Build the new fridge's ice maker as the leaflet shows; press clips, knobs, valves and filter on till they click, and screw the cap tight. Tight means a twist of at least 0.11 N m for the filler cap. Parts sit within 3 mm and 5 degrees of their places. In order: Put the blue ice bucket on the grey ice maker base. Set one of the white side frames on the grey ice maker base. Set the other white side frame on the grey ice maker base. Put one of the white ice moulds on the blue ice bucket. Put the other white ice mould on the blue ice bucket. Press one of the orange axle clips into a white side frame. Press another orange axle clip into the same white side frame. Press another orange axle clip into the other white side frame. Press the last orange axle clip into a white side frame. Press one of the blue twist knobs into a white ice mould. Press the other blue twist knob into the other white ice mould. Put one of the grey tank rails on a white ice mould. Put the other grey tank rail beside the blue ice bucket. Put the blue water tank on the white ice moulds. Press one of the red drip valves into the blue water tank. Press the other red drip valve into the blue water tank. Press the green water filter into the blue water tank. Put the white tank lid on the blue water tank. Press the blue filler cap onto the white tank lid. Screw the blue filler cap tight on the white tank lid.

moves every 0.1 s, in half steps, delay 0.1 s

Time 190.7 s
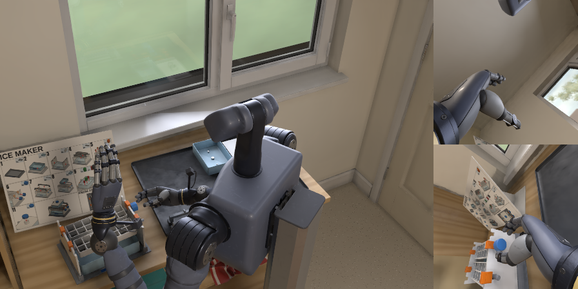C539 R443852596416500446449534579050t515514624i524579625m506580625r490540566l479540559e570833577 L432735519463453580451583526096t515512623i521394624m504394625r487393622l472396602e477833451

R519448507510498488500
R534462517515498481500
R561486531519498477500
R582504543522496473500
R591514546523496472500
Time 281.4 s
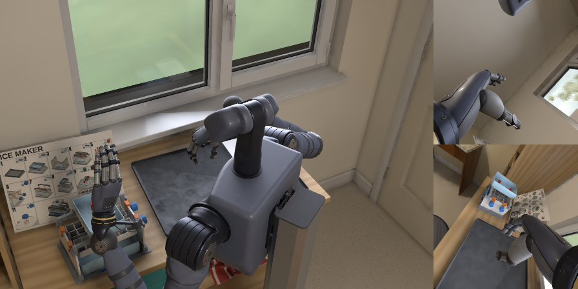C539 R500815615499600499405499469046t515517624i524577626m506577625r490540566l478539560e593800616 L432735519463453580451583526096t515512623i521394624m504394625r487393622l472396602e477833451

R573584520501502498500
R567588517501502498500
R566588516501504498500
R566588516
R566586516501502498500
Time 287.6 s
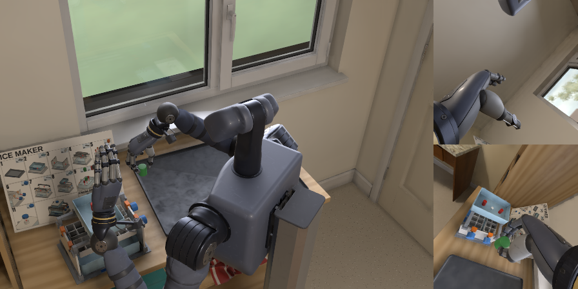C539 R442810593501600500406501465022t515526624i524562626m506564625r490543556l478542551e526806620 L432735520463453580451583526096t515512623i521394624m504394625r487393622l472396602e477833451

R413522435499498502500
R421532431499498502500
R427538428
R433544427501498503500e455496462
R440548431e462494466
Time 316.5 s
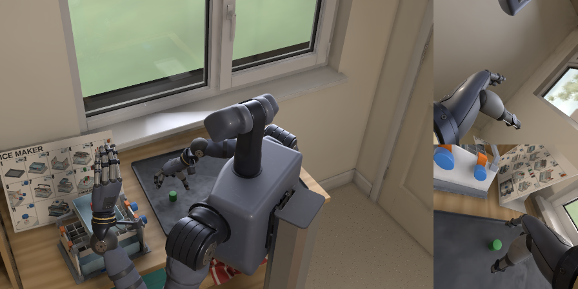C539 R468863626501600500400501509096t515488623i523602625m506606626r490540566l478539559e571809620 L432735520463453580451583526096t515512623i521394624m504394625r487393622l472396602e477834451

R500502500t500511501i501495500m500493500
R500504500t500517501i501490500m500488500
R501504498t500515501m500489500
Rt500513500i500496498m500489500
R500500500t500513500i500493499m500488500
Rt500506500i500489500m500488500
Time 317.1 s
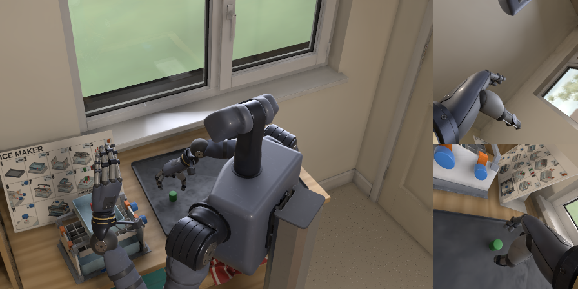C539 R468864626501600500400501509068t515508624i524591625m506591626r490540566l478539559e571809620 L432735520463453580451583526096t515512623i521394624m504394625r487393622l472396602e477834451

Rt500505500i500488500m500488500
Rt500503500i500495500m500495500
Ri500496500m500496500
Rt500502500
R500508500
R500520500499500502500t500506499i500496499m500496499r500500499l501500499
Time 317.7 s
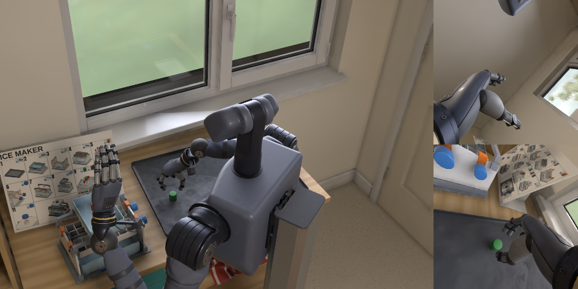C539 R468864626501600500400501509047t515516624i524578626m506578626r490540566l478539559e571809620 L432735519463453580451583526096t515512623i521394624m504394625r487393622l472396602e477834451

R502528501t499500500i500499500m501500500r500501500l501500500
R502530501t500499500
R500530500m500502500r500500501
R500528500i500501500
R500520500
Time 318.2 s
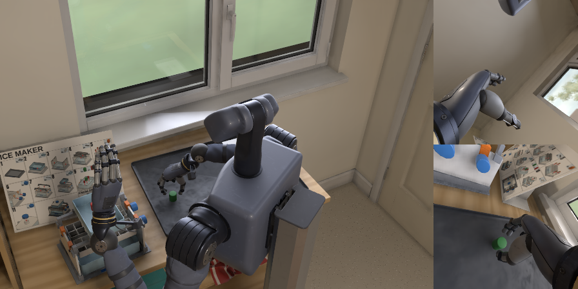C539 R468871627500600499400500509045t515517624i524577626m506577625r490540566l479539559e570811618 L432735520463453580451583526096t515512623i521394624m504394625r487393622l472396602e477834451

R500510500502500501500
hold
hold
Rt500505500i500495500m500495500
hold
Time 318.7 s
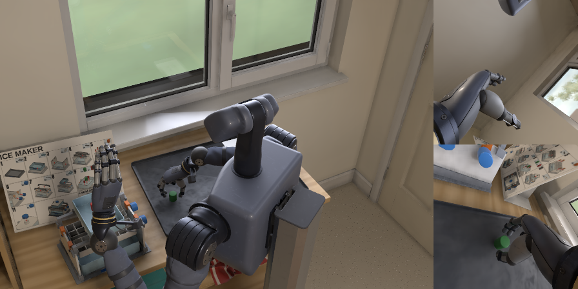C539 R468873627499600500400499509046t515517624i524577625m506577625r490540566l479539559e570812617 L432735520463453580451583526096t515512623i521394624m504394625r487393622l472396602e477834451

Ri500495500m500495500
Rt500504500i500495500m500495500
Rt500504500i500495500m500495500
Ri500495500m500495500
Rt500504500i500495500m500495500
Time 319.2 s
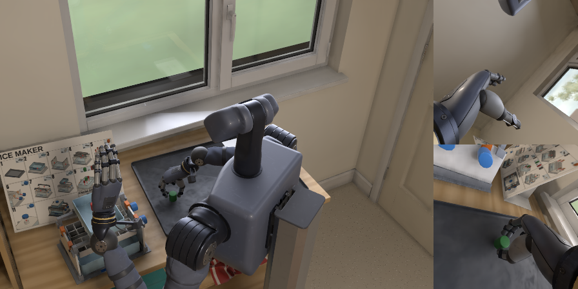C539 R468873627499600500400499509031t515523624i524569625m506569625r490540566l479539559e570812617 L432735520463453580451583526096t515512623i521394624m504394625r487393622l472396602e477834451

Rt500504500i500495500m500495500
Rt500504500i500494500m500495500
Rt500504499i499498499m500499499r500500499
Rt501512497i499495498m500496498r500500497l500500498
Rt502520494i498492497m500493496
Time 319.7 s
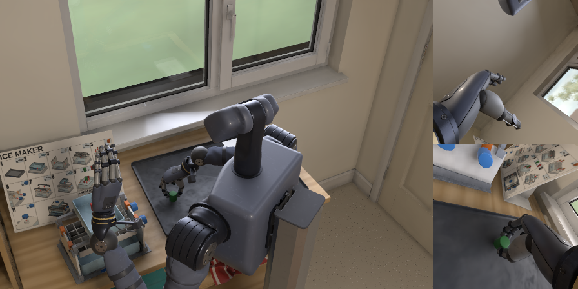C539 R468873627499600500400499509024t515525625i524565626m506565625r490540566l479539559e570812617 L432735519463453580451583526096t515512623i521394624m504394625r487393622l472396602e477834451

Rt502520494i499491497m500492497r500500497l501500497
Rt502520494i499489497m500490497r500500497
Rr500500497l501500498
Rr500500497l500500498
Rr500500497l500500498
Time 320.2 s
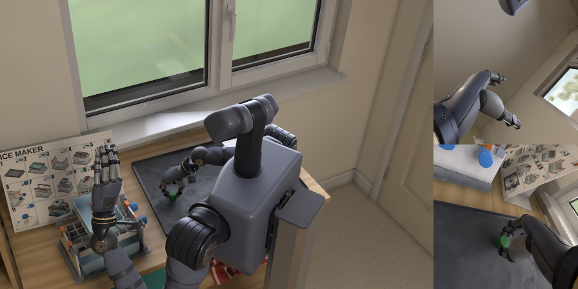C539 R468873627499600500400499509022t515527624i525564625m507564625r491540561l480539556e570812617 L432735519463453580451583526096t515512623i521394624m504394625r487393622l472396602e477834451

R500486500
R500462500m499491496r500501497l500501498
R494438491500498500500
R480420475500496500500
R469410466r499501499l500501499
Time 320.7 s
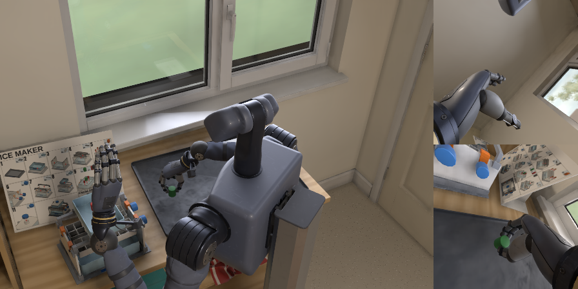C539 R467864625499600500400499508022t515527624i525564625m506564625r491541557l479540552e571810619 L432735520463453580451583526096t515512623i521394624m504394625r487393622l472396602e477834451

R464410463498498499500
R463412462498496499500
R464412460500496500500r500502499l500501499
R462412459500496500500
R460414455
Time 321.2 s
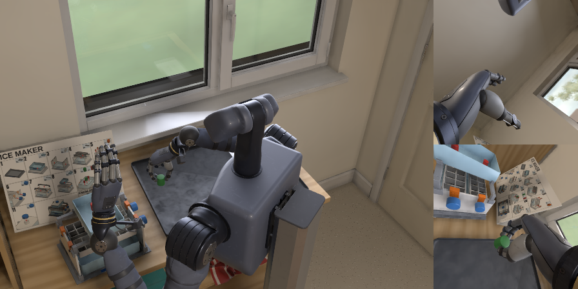C539 R456837614499600500400499504022t515527624i525564625m506564625r490543556l478542551e557808623 L432735520463453580451583526096t515512623i521394624m504394625r487393622l472396602e477834451

R456422450500496500500
R449430446500496500500
R443442440498496499500
R438454434498496499500
R435468428500496500500
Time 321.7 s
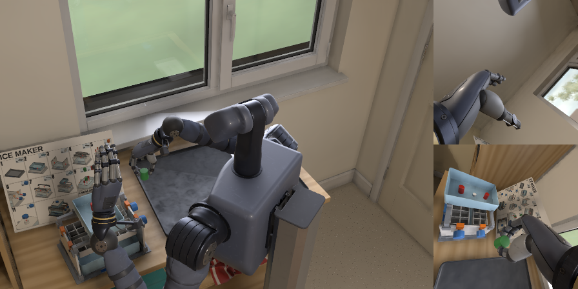C539 R443820600500600499400500501022t515527624i525564625m506564625r490543556l478542551e539808623 L432735520463453580451583526096t515512623i521394624m504394625r487393622l472396602e477834451

R431482425
R430492424499496502500
R430496424
R431500423501496503500
R431502423502496501500
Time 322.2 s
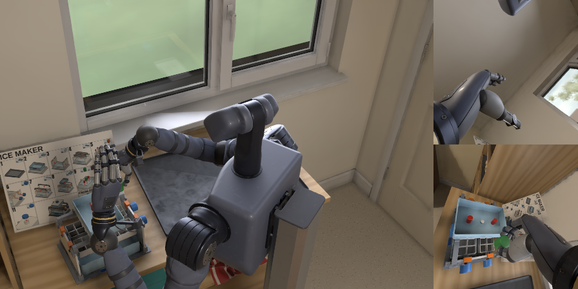C539 R424816579500600499400500498022t515527624i525564625m506564625r490543556l478542551e514807612 L432735520463453580451583526096t515512623i521394624m504394625r487393622l472396602e477834451

R435512430500496500500
R443528440
R463544458499498502500
R483550482
R498542499
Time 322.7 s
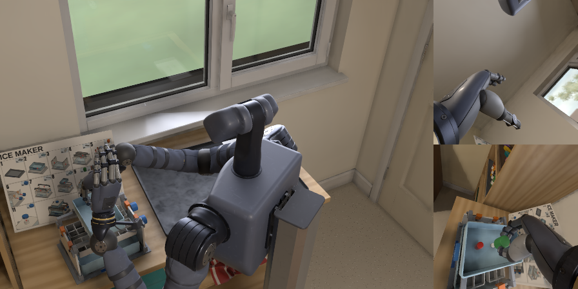C539 R410824563500600499400500495022t515527624i525564625m506564625r490543556l478542551e500806599 L432735519463453580451583526096t515512623i521394624m504394625r487393622l472396602e477834451

R503520502
hold
hold
R500500500
R501504503
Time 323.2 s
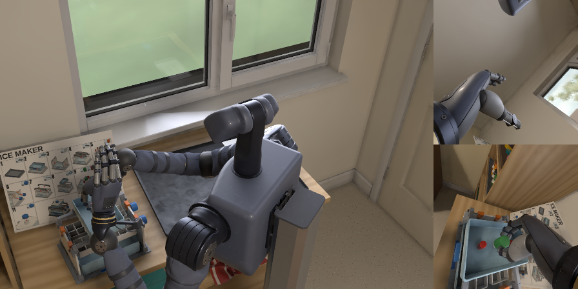C539 R410828563499600499400499495022t515527624i525564625m506564625r490543556l478542551e502808598 L432735519463453580451583526096t515512623i521394624m504394625r487393622l472396602e477834451

R501508503
R502512501
R502512501
R502510501
R500508500
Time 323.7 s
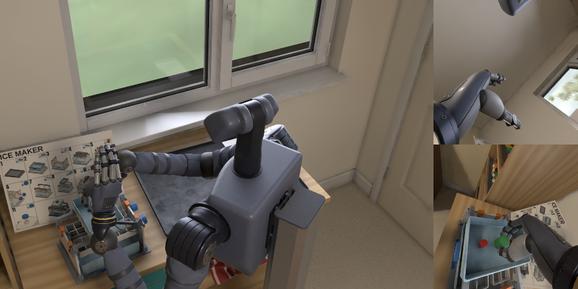C539 R410830564499600499400499495022t515527624i525564625m506564625r490543556l478542551e503809598 L432735519463453580451583526096t515512623i521394624m504394625r487393622l472396602e477834451

R500508500
R500508500
R500510500
R500512500
R500512500
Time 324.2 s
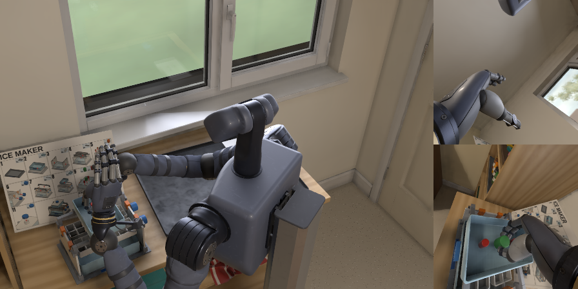C539 R410833564500600499400499495022t515527624i525564625m506564625r490543556l478542551e504810598 L432735519463453580451583526096t515512623i521394624m504394625r487393622l472396602e477834451

R502510501
R502512501
R502514501499500497500
hold
R499500502500500500500
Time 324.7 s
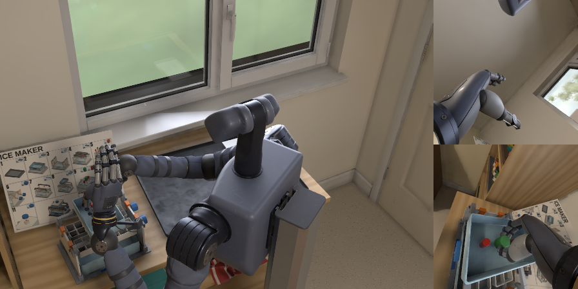C539 R410834564499600499400499495022t515527624i525564625m506564625r490543556l478542551e504810598 L433735519463453580451583526096t515512623i521394624m504394625r487393622l472396602e477834451

hold
hold
hold
hold
hold
R500502500499500497500t501512497i498493498m500495498
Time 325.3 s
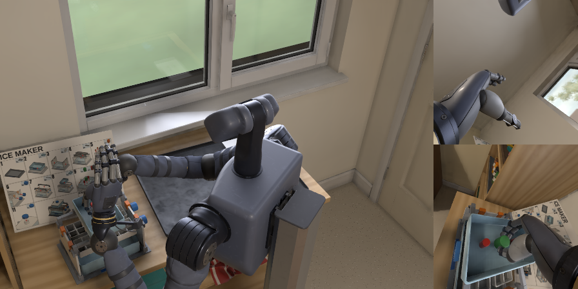C539 R410834564499600499400499495022t515527624i525564625m506564625r490543556l478542551e504810598 L432735519463453580451583526096t515512623i521394624m504394625r487393622l472396602e477834451

Rt500502500i500499500m500499500
Rt500499500i500501500m500501500
Rt500498500i500503500m500503500
Rt500497500i500504500m500504500
Rt500494500i500508500m500507500r500499501l500499501
Rt500492500i500510500m500510500r500499502l500500503
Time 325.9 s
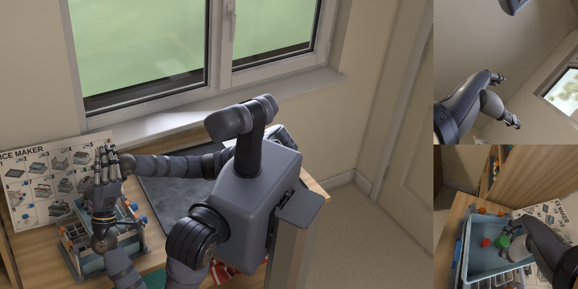C539 R410834564500600499400500495030t515524624i525568626m506568625r490543556l478542551e504810598 L432735519463453580451583526096t515512623i521394624m504394625r487393622l472396602e477834451

Rr500498506l500499504
Ri499504500r500499504l501497504
Rl501498505
Rr500498503
Rr500498503
